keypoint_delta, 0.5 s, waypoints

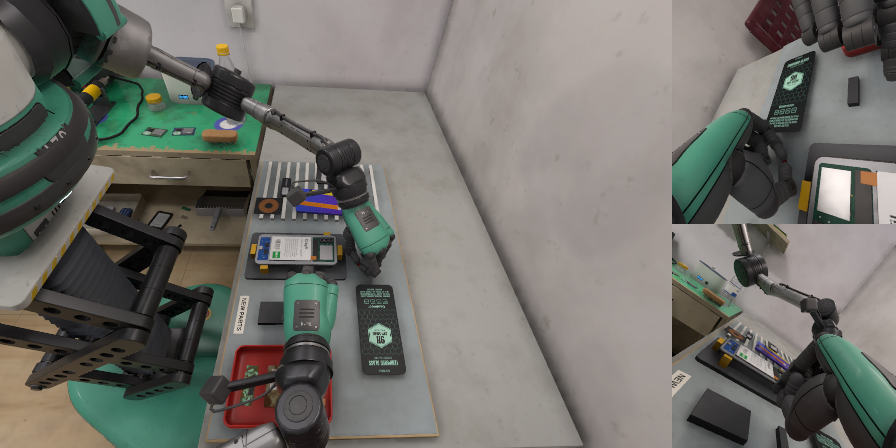R -29 469 262, -2 77 64, -1 -64 77, 0, tips 21 43 80, 18 44 123, 6 44 74, -10 40 66, -22 39 60. L 82 518 340, 3 100 -5, -60 6 80, 0, tips 17 -35 106, 19 -55 108, 6 -44 67, -10 -41 59, -22 -41 53. Base. Camera 538, 5 75 66, 100 -6 0

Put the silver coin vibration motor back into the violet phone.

R500500500t501501500i500501500m500500500r500500500l500500500 L426461500t501496499i500503498m500500500r500500500l501501501 B500500500
